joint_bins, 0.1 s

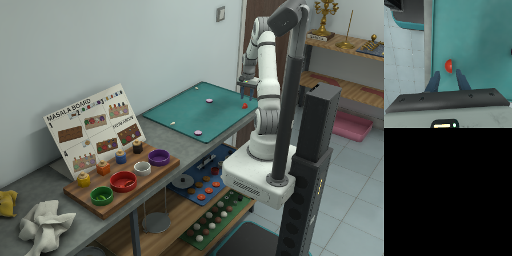R joints 49 31 107 0 42 -150, 392 -390 66, 0 0 -100, 98 19 0, 40. Torso joints 494. Base. Camera -558 1335 1043, 52 -68 -52, -79 -61 1

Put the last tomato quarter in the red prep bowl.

128 128 128 128 128 128 92 128 128 128 128
